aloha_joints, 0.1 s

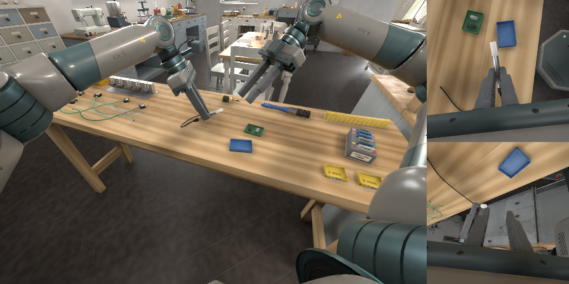R joints 122 71 -103 99 -40 81 -58, 526 -330 186, 1 69 -73, -100 2 1, 35. L joints 100 -3 -82 64 -64 83 -49, 589 -218 110, -21 -39 -89, -88 48 0, 10. Torso joints 547. Camera 132 -38 419, 68 -31 -66, -42 -91 0
[1.742, -0.056, -1.435, 1.124, -1.123, 1.447, -0.862, 0.08, 2.123, 1.235, -1.804, 1.736, -0.703, 1.420, -1.005, 0.27, 0.547]

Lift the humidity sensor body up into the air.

[1.719, -0.027, -1.409, 1.141, -1.103, 1.417, -0.848, 0.00, 2.139, 1.298, -1.835, 1.830, -0.724, 1.226, -0.866, 0.27, 0.547]
